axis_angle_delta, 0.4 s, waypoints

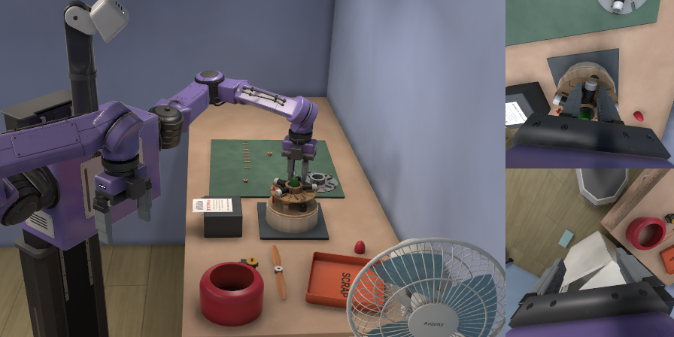R 375 -199 1138, 0 0 -100, 0 100 0, 94. L 341 526 932, 0 0 -100, 94 33 0, 30. Base. Camera 1163 -920 1803, -50 74 -45, 82 58 3

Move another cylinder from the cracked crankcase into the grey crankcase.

right position: 0.0 0.0 0.0
left position: 0.0 0.0 0.0; rotation: 0.16 0.52 0.84 0.1; gripper: 1.5
base: 0.0 0.0 0.0
